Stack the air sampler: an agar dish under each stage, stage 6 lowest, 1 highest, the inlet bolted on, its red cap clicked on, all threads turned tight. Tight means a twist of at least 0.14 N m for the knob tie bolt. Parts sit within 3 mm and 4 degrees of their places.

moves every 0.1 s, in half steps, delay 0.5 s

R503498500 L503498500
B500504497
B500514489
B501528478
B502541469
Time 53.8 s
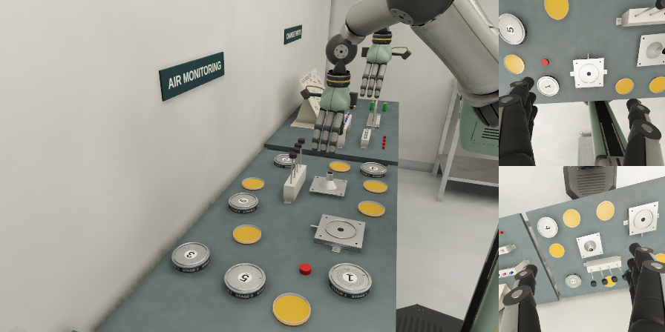C526 R606569549500600501451501413126t500425645i523574647m500574647r477574647e669483590 L556587473499600500549501587126t500576645i523426647m500426647r477426647e567497403

B502551462
B503556458
B503558455
B503554458
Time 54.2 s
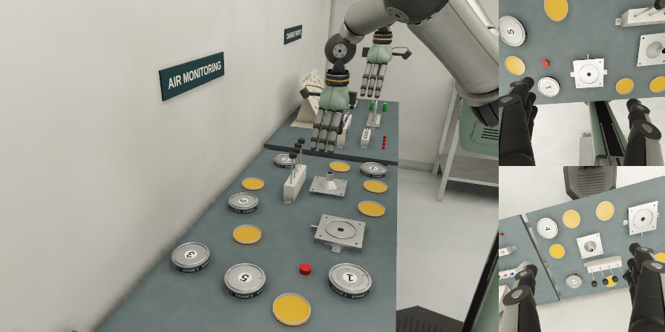C526 R606569548500600500448500415126t500425645i523574647m500574647r477574647e670483585 L554586474499600499552501586126t500576645i523426647m500426647r477426647e562497401

B503549462
B502539469
B501526478
B500513490
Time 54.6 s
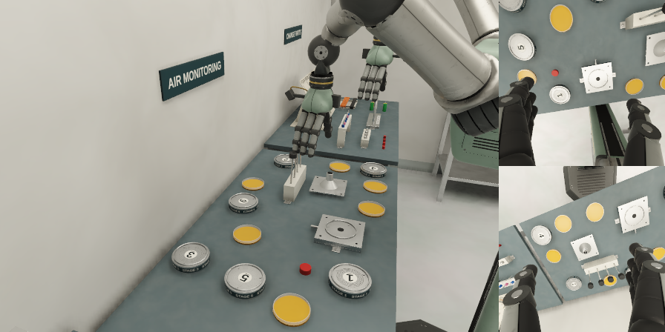C526 R601569534500600501438501422126t500425645i523574647m500574647r477574647e670483565 L541587467500600500562500579126t500576645i523426647m500426647r477426647e541497396

hold
hold
hold
hold
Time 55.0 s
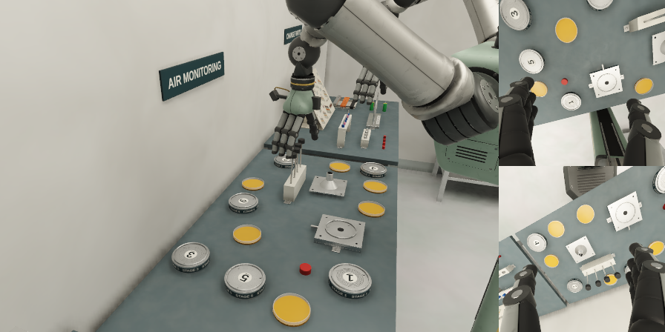C526 R598569527501600501430501428126t500425645i523574647m500574647r477574647e670483551 L531587466500600500569500572126t500576645i523426647m500426647r477426647e525497395

hold
hold
L501498498
L500494497500498500500
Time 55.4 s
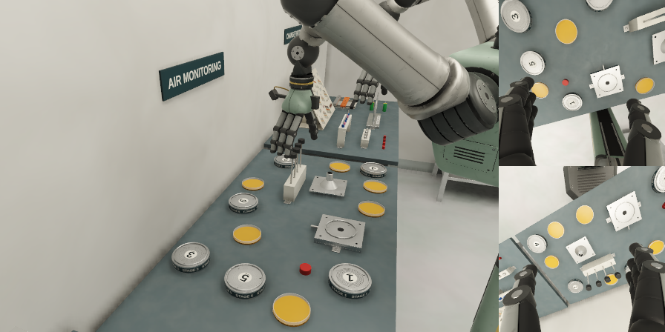C526 R599569527500600500430500428126t500425645i523574647m500574647r477574647e670483550 L532586467499600500569501572126t500576645i523426647m500426647r477426647e524497395

L495492496502496501500
R504498501 L488490493503494500500
L482490488503494500500e507496482
L476488485506492499500e509494476
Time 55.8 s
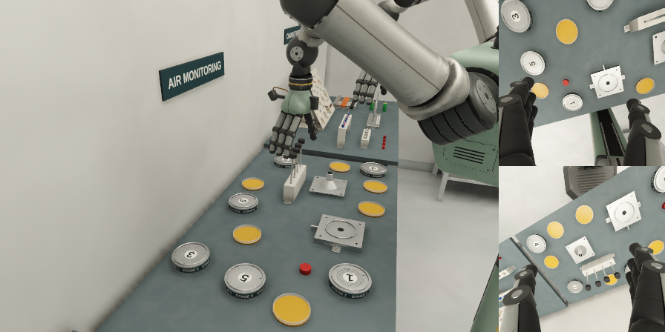C526 R598569526500600501430501428126t500425645i523574647m500574647r477574647e670483550 L531587466500600500569500572126t500576645i523426647m500426647r477426647e524497395

L474484484506490499500e507498472
L471482482506488499500e507502469
L466482478507488498500e509504464
L465482477508488499500e510504459
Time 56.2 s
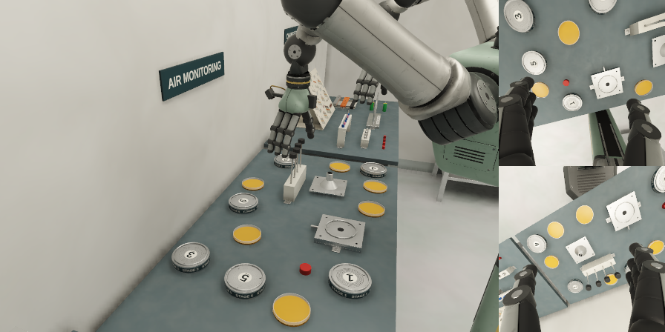C526 R598569527500600500430501428126t500425645i523574647m500574647r477574647e670483550 L528585465500600501567499575126t500576645i523426647m500426647r477426647e525497391

L463480473510486498500e512506456
L461480469511484496500e512510453
L461480466512484494500e512516450
L461482466514484496500e513518449
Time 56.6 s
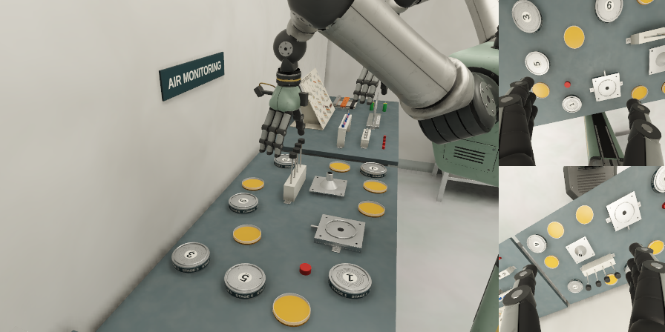C526 R598569527500600500430501428126t500425645i523574647m500574647r477574647e670483550 L522582461501600506560495580126t500576645i523426647m500426647r477426647e527497384

L464484465515484494500e513524449
L464486465516484493500e512530448
L465492464518486491500e510534449
L466496465520486491500e512540450
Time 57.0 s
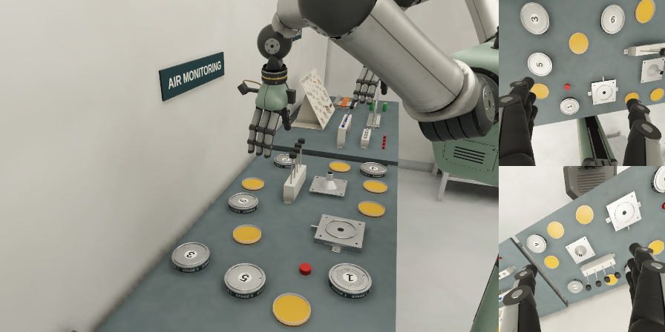C526 R598569527500600500430501428126t500425645i523574647m500574647r477574647e670483550 L513578455503599515551486585126t500576645i523426647m500426647r477426647e529500372

L468500469522486489500e509546454
L471504472522488489500e506552458
L472510475523488488500e503556464
L472520480521488486500e500564469
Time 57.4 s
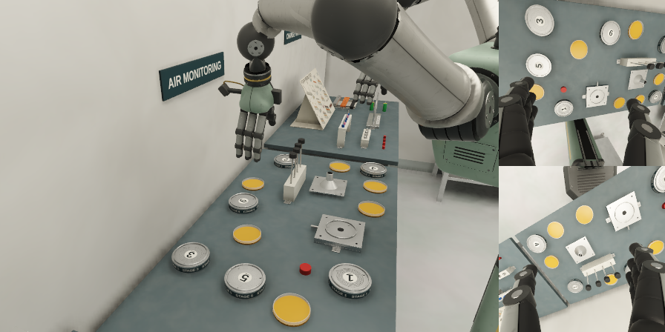C526 R598569527500600500430501428126t500425645i523574647m500574647r477574647e670483550 L505576448507596528540472587126t500576645i523426647m500426647r477426647e532507360

L470528486521490486500e495568478
L471534495521490486500e491570485
L475542503520490488500e489572494
L477550512519492487500e483576505
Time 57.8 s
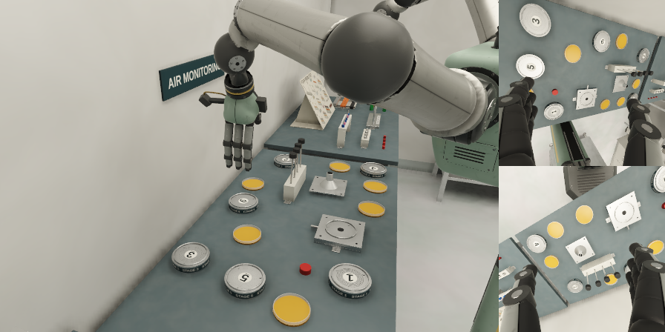C526 R598569527500600501430501428126t500425645i523574647m500574647r477574647e670483550 L498577443512589545528454584126t500576645i523426647m500426647r477426647e534519350

L481558523516494487500e476576517
L487562536511496486500e473576527
L492560548511500486500e469574539
L498558560509502489500e464566548
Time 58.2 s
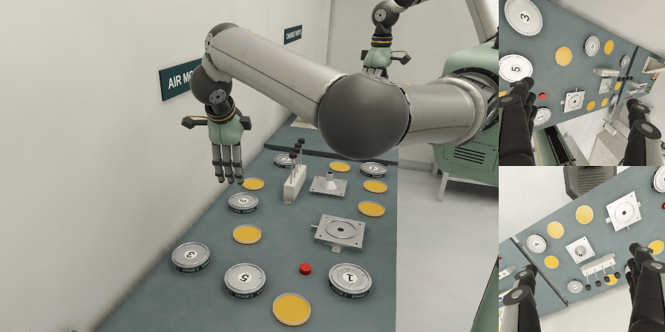C526 R598569527500600501430501428126t500425645i523574647m500574647r477574647e670483550 L491584442517579559516438577126t500576645i523426647m500426647r477426647e532534346

L505558571505506491500e465558559
L510552577503508493500e461546567
L513544583501510496500e461536574
L516540588498514499500e460524584
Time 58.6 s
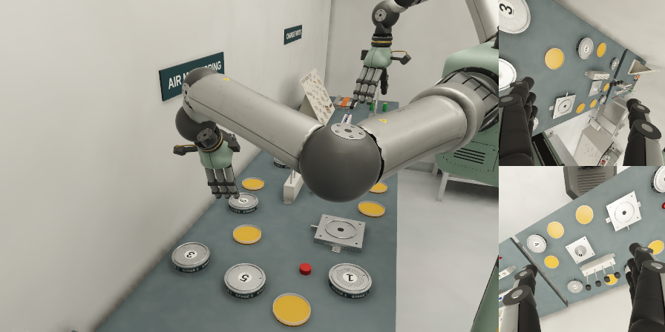C526 R598569527500600501430501428126t500425645i523574647m500574647r477574647e670483550 L487597450524569568507429570126t500576645i523426647m500426647r477426647e527550352

L516532588496514502500e464512586
L516526585493516505500e465500590
L516520582491516508500e469490593
L514512578490518512500e473478594
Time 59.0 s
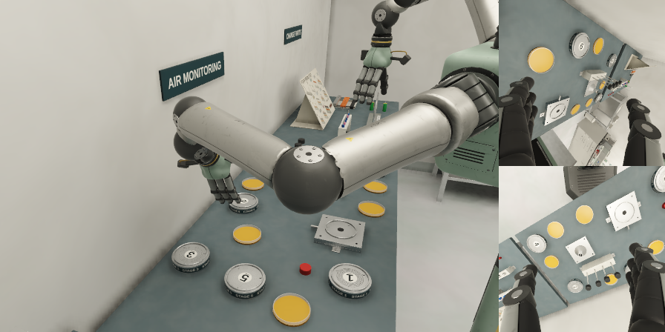C526 R598569527500600501430501428126t500425645i523574647m500574647r477574647e670483550 L489608467533566568507427568126t500576645i523426647m500426647r477426647e519561366

L510506570487516516500e479470589
L504498562485516519500e483458591
L497492557485516521500e489452589
L496486553484516523500e497446590
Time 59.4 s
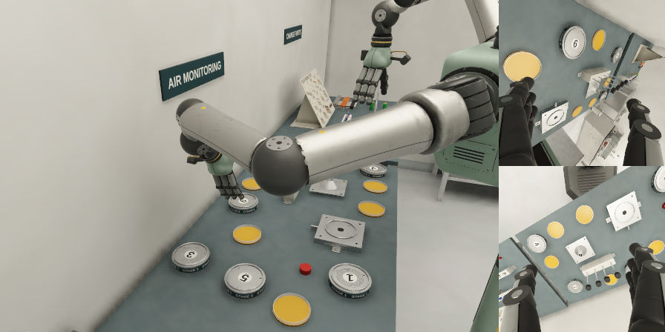C526 R598569527500600501430501428126t500425645i523574647m500574647r477574647e670483550 L491614484539569561516429569126t500576645i523426647m500426647r477426647e513562379

L497486549483514525500e500444585
L499482546481514523500e505438586
L501484540482514522500e515444587
L505486535483512517500e520448583
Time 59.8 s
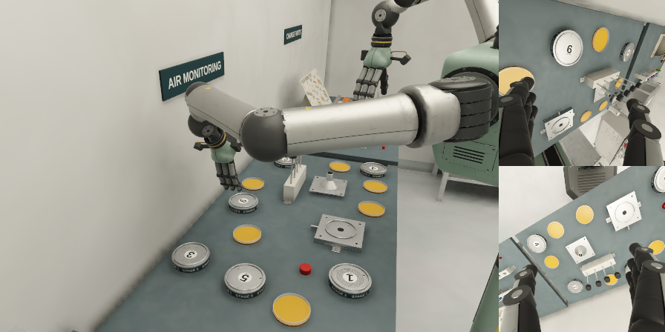C526 R598569527500600501430501428126t500425645i523574647m500574647r477574647e670483550 L492615500536580547536441572126t500576645i523426647m500426647r477426647e508552403

L510490532483512515500e524452579
L511488527483510515500e528458577
L512488523484508513500e529466570
L512490520486508511500e531468564
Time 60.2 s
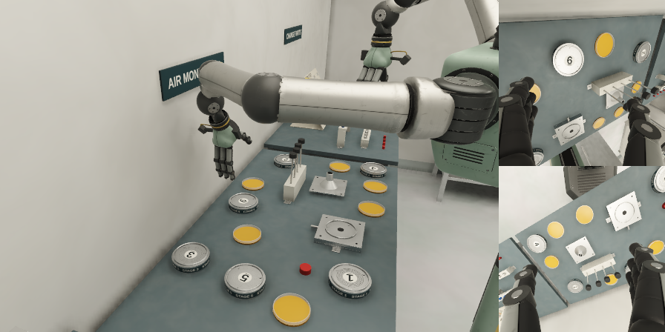C526 R598569527500600501430501428126t500425645i523574647m500574647r477574647e670483550 L491613508527590534551456574126t500576645i523426647m500426647r477426647e508543417

L510490516486508511500e533468560
L509486515487506513500e533472555
L504484514490504512500e531478548
L502484510491504511500e530482545
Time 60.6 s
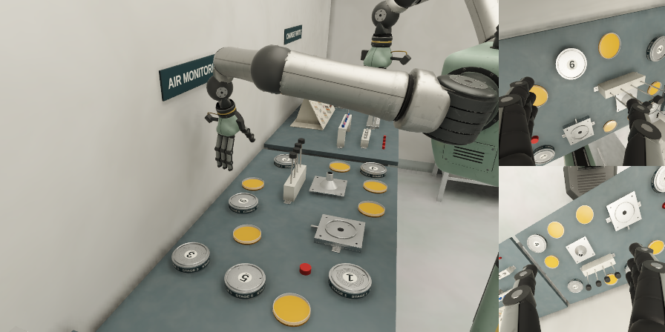C526 R598569527500600501430501428126t500425645i523574647m500574647r477574647e670483550 L492611514519596520561472574126t500576645i523426647m500426647r477426647e513532432

L501482508492504509500e530482542
L501482506492502509500e526486534
L501484506494502508500e525488533
L499484504495502506500
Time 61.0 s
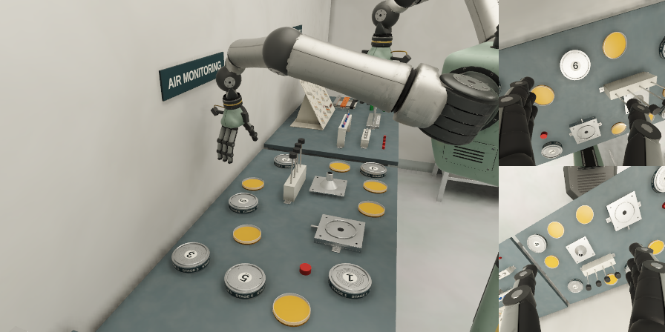C526 R598569527500600501430501428126t500425645i523574647m500574647r477574647e670483550 L493609518511599510566485573126t500576645i523426647m500426647r477426647e519525444

L500486503495502506500
L500490500
L500492500499500504500
hold
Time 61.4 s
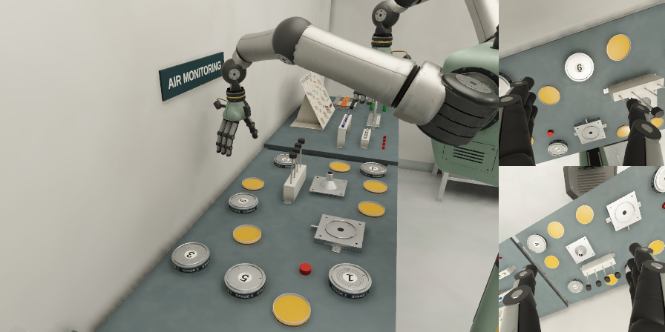C526 R598569527500600501430501428126t500425645i523574647m500574647r477574647e670483550 L492606520504600503569495572126t500576645i523426647m500426647r477426647e526519452

hold
hold
hold
hold
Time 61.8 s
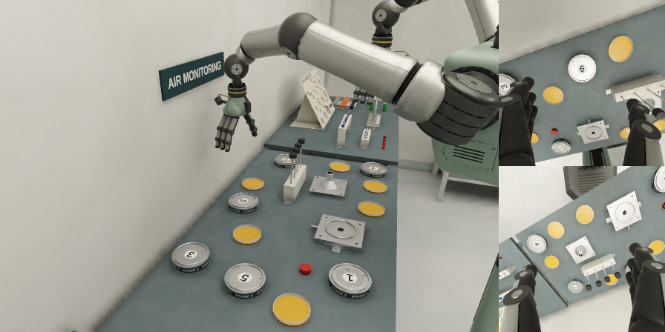C526 R598569527500600500430501428126t500425645i523574647m500574647r477574647e670483550 L492604521500600500569500572126t500576645i523426647m500426647r477426647e528518455

L507498495
hold
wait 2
R506514502t500502500i500498500m500498500r500498500 L503514497
R511532506t500505500i500495500m500495500r500495500 L503534497
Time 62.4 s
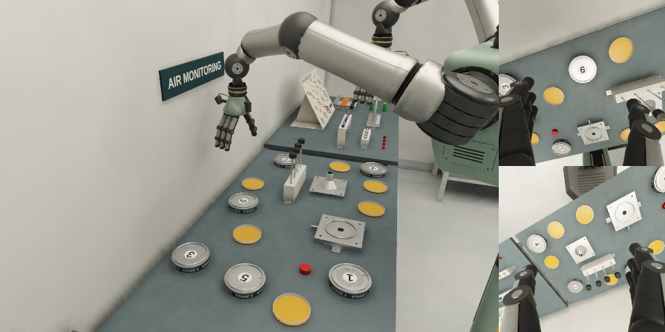C526 R598569527500600500430501428126t500425645i523574647m500574647r477574647e670483550 L492604521500600500569500572126t500576645i523426647m500426647r477426647e528518454

R516552513 L500558497
R521566519t500504500i500496500m500496500r500496500 L500576497
R524582525t500502501i500499500m500499500r500499500e501540534 L501592496499500502500
R527592527t500512503i500494501m500494501r500494501e499544536 L501602496
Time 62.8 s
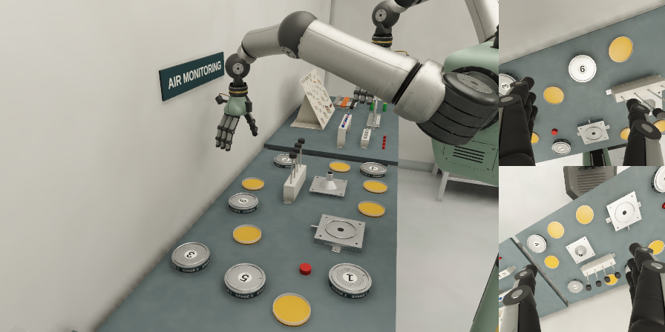C526 R598569527500600501430501428126t500425645i523574647m500574647r477574647e670483551 L492604521500600500570500572126t500576645i523426647m500426647r477426647e528518454

R530594527t500501500i500499500m500499500r500499500e498548537 L501606496e496580517
R530596527t500506501i500497501m500497501r500497501e497552539 L501604496e501588518
R528596525t500495498i500502499m500502499r500502499 L502596494500500500500e506582518
R527594527499500502500t500501500i500499500m500499500r500499500e502574542 L501580496
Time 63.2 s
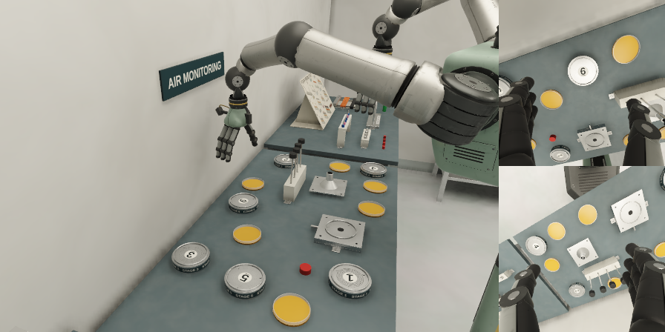C526 R602582531500600500430501428120t500430645i523568647m500568647r477568647e670490557 L492618521500600500570500572126t500576645i523426647m500426647r477426647e525527455

R528596525t500496498i500502499m500502499r500502499e506588546 L501562496
R527594527t500498499e510592542 L501538498
R529594528502500501500e512588533 L503518497
R530596527e519592528
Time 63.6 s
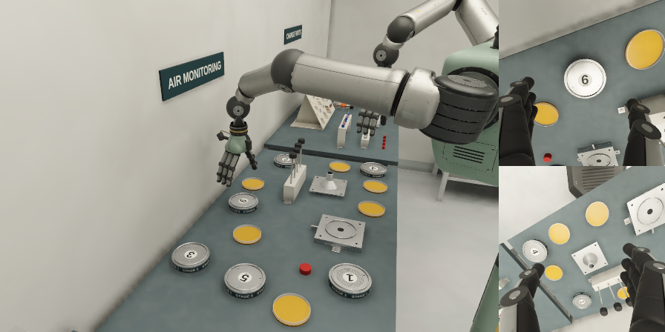C526 R608603537501600500430501428113t500435647i523565648m500565648r477565648e670501565 L492641520500600499570500572126t500576645i523426647m500426647r477426647e525543458

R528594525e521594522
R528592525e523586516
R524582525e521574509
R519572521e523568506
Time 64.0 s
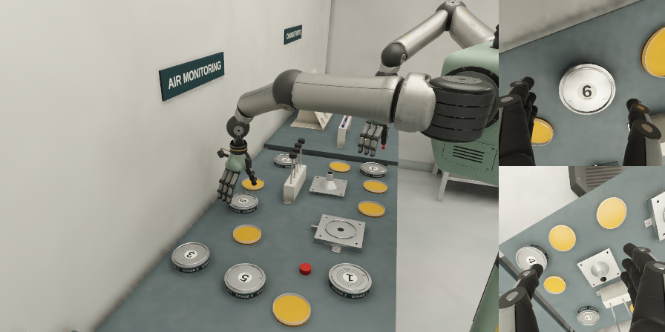C526 R613622543500600499430500428116t500433646i523566647m500566647r477566647e671516572 L492653520500600500570500572126t500576645i523426647m500426647r477426647e526550460

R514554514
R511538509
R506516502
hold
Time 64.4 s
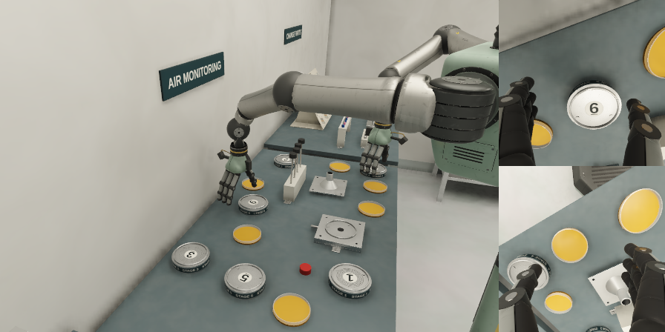C526 R620645550500600499431500428117t500432645i523567647m500567647r477567647e678539578 L492653520500600500570500572126t500576645i523426647m500426647r477426647e526550459

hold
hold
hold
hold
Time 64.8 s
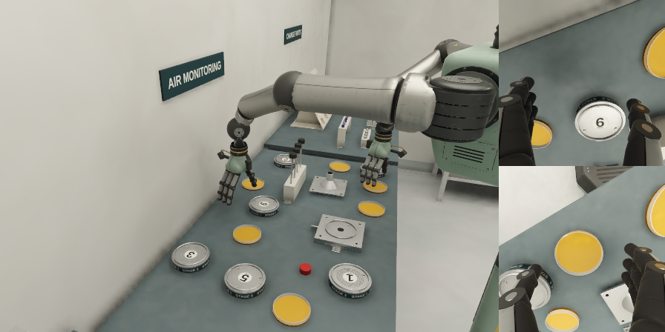C526 R622656553500600500431500428117t500432645i523567647m500567647r477567647e680545578 L492653521500600500570500572126t500576645i523426647m500426647r477426647e526550459

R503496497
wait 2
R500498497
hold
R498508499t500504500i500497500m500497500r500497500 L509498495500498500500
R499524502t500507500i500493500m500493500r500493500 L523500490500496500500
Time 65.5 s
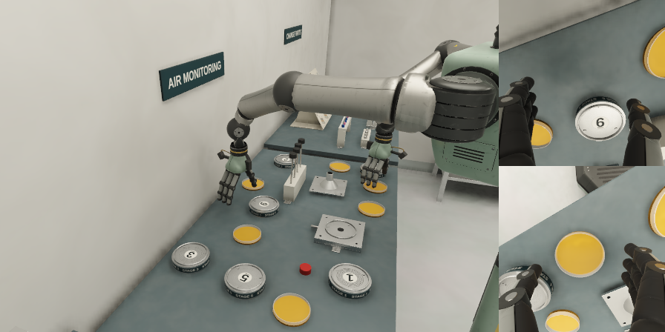C526 R623656553500600500431500428117t500432645i523567647m500567647r477567647e681546578 L492653520500600500570500572126t500576645i523426647m500426647r477426647e526551459

R499534502t500510500i500490500m500490500r500490500 L540500486499492502500
R501534498t500510500i500489500m500489500r500489500 L557498484500488500500
R500526497i500489500m500489500r500489500 L565498483500486500500
R501518498t500506499i500488500m500488500r500488500 L569498481500486500500
R500508497t500505499i500488500m500488500r500488500 L561500485500488500500
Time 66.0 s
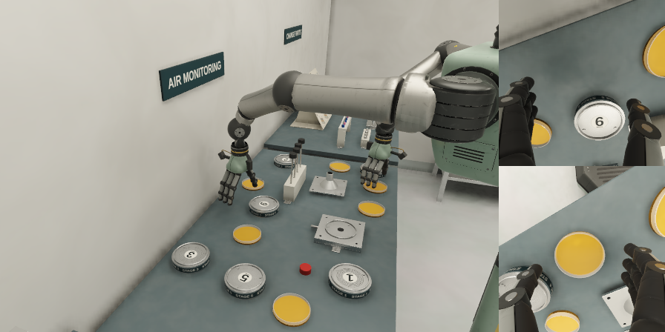C526 R623659553500600500431500428112t500435645i523564647m500564647r477564647e680547578 L494653520500600500569500573126t500576645i523426647m500426647r477426647e525550458

R501504498501502498500t500506499i500488500m500488500r500488500 L546500488500492500500
Rt500495500i500488500m500501500r500488500 L530500491501496498500
R501500498500500500500t500500501i500501500m500499500r500501500
Rt500506501i500502500m500498500r500502500
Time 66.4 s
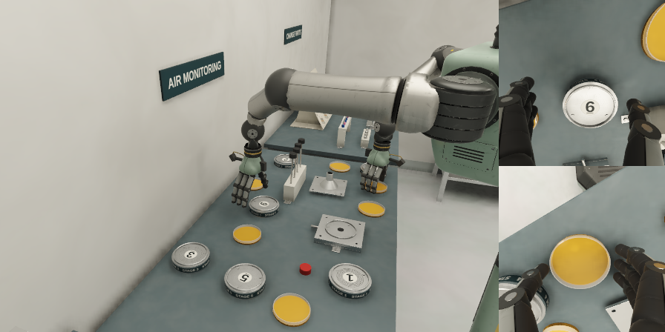C526 R622665553500600500431500428089t500444646i523551647m500551647r477551647e678550578 L507653517499600500562501579126t500576645i523426647m500426647r477426647e520547451

Rt500513501i500502500m500495500r500503500
Rt500511501i500498500r500498500
Rt500513500i500492500m500489500r500492500
R498492493i500491500m500488500
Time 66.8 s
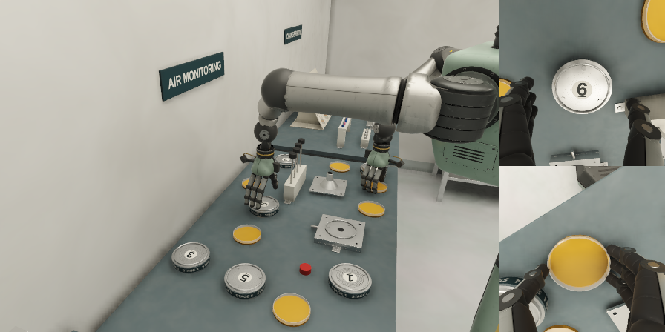C526 R622665553501600500430501428089t500441645i523541647m500548647r477540647e677551578 L513653515499600500558500581126t500576645i523426647m500426647r477426647e519547448

R493482487
R481472472i500493499
R467468452e447486498
R455468435e424486495
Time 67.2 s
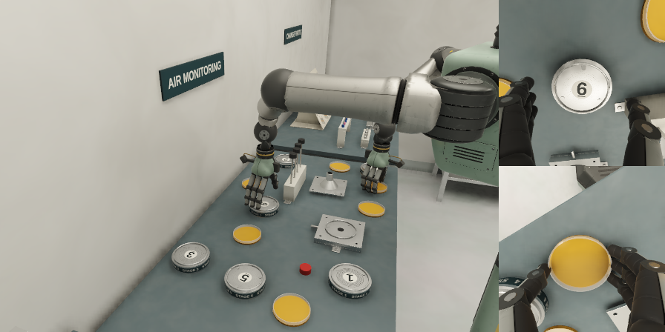C526 R623666553500600500430500428085t500446645i523543647m500548647r477543647e678551578 L514653515500600500558500581126t500576645i523426647m500426647r477426647e519547448

R443466421e406490489
R440468415e402494485
R436470414e395492477
R436474417
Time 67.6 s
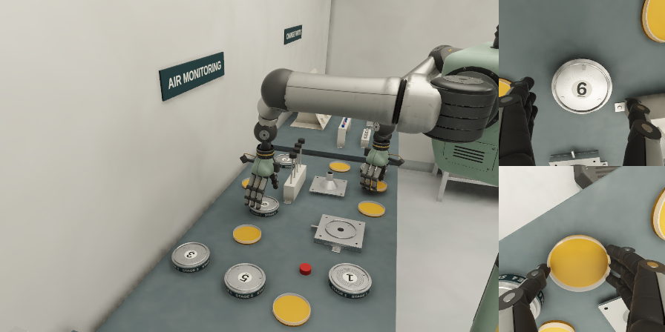C526 R619661548500600500430500428084t500445645i523542647m500546647r477541647e672549578 L514653515499600500559500581126t500576645i523426647m500426647r477426647e519547448

R434480416
R433490415
R436498417
R438502414e412510444
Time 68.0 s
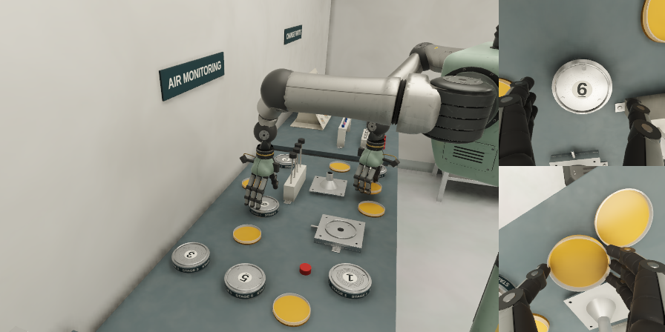C526 R606654531500600500430500428084t500445645i523542647m500546647r477541647e652547575 L513653515500600500559500581126t500576645i523426647m500426647r477426647e519547448

R442502409
R445502406
R448500409
R451500411499500502500
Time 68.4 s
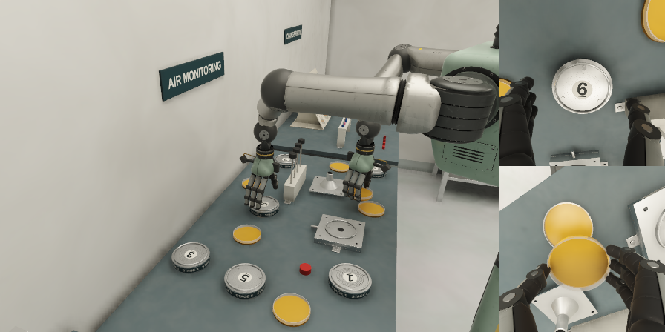C526 R591652513501600501430501428084t500445645i523542647m500546647r477541647e630549565 L513653515500600500559500581126t500576645i523426647m500426647r477426647e519547448

R459502420
R469502436
R481502454e473502460
R490502474
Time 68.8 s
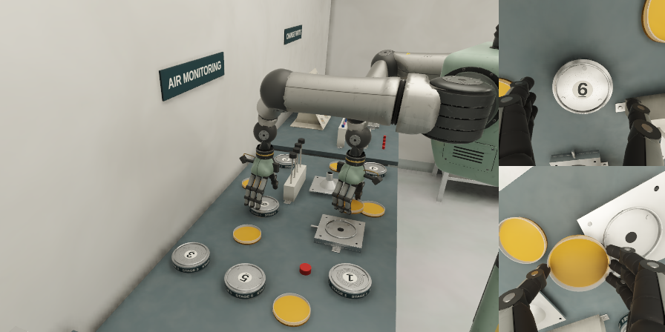C526 R578653493500600501430501428084t500445645i523542647m500546647r477541647e612551550 L513653515500600500559500581126t500576645i523426647m500426647r477426647e519547448

hold
R503500497
hold
hold
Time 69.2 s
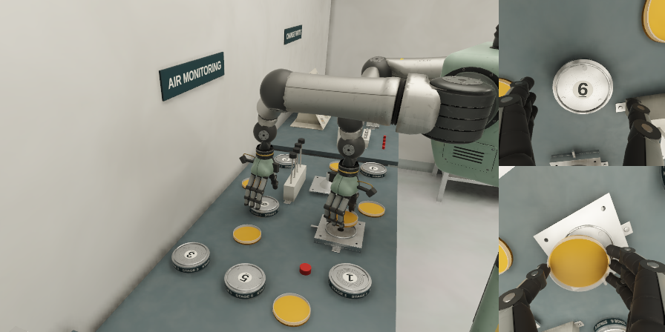C526 R571654479500600500430500428084t500445645i523542647m500546647r477541647e603554537 L513653515500600500559500581126t500576645i523426647m500426647r477426647e519547448

hold
hold
R505498504 L503496500
hold
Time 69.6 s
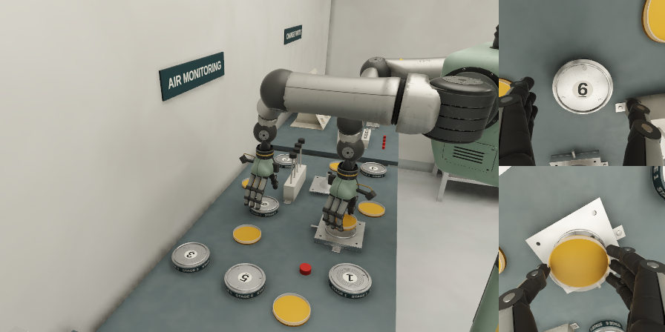C526 R570654478500600500430500428084t500445645i523542647m500546647r477541647e602554536 L513653515500600500559500581126t500576645i523426647m500426647r477426647e519547448

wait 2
R500510497
R498522496 L503498500
R500524497
R503518500
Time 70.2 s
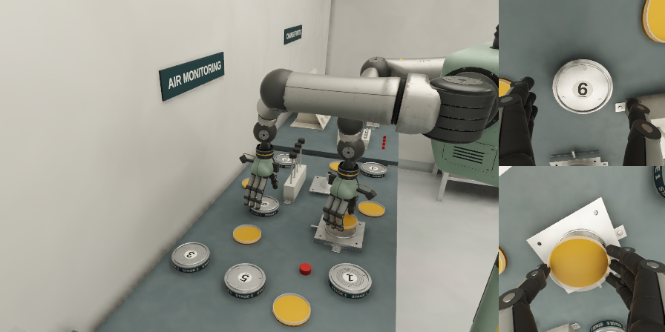C526 R570654478500600500430500428084t500445645i523542647m500546647r477541647e602554536 L513653515500600500559500581126t500576645i523426647m500426647r477426647e519547448

R503512500
R503508500
R503506500
R503504500
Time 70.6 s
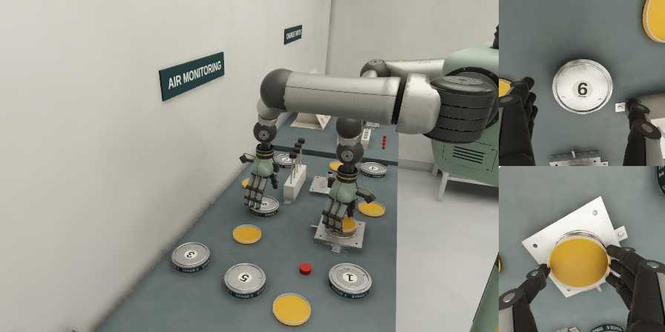C526 R570657477500600500430500428084t500445645i523542647m500546647r477541647e602555535 L513653515500600500559500581126t500576645i523426647m500426647r477426647e519547448

hold
hold
Rt500507501i500497500m500495500r500498500 L502520501497500500500t500496500i500504500m500504500r500504500
Rt500500501i500500501m500500501r500500501 L502538501t500493500i500507500m500507500r500507500
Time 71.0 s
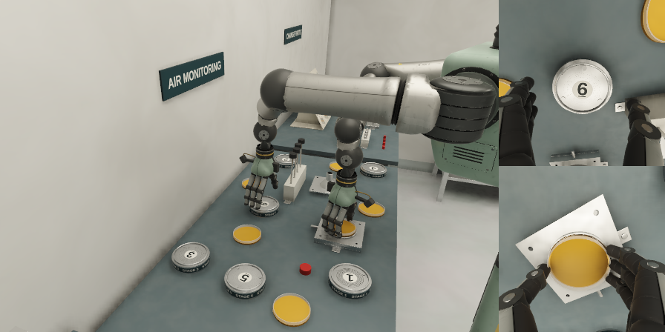C526 R570660478500600500430500428084t500445645i523542647m500546647r477541647e602558535 L513653515500600500559500581126t500576645i523426647m500426647r477426647e519547448

Rt500499500i500501500m500501500r500501500 L502544501497500500500t500490500i500510500m500510500r500510500
Ri500501500m500501500r500501500 L503536500t500489500i500510500m500510500r500510500
R503498500t500499500m500501500r500501500 L503526500t500490500i500511500m500511500r500511500
R503496500i500501500m500501500r500502500 L503514500t500492500i500511500m500511500r500511500
R503490500t500495500i500506500m500505500r500506500 L501506498t500499500i500511500m500506500r500511500
